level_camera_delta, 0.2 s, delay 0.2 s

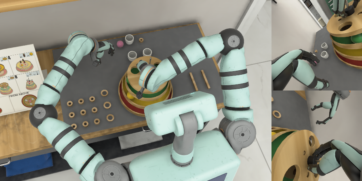R 104 1029 600, 39 88 26, -55 0 84, 21, tips 14 23 104, 20 57 105, 5 55 106. L -77 1059 683, 3 100 -3, -68 0 -73, 51, tips 12 -8 105, 20 -71 106, 5 -71 105. Base. Camera 1226, 4 89 45, 100 -5 0

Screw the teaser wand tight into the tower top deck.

R492478495499498501508t500494500i500506500m500507500 L563544554492484489503t500501500i500498500m500499500 B500500500
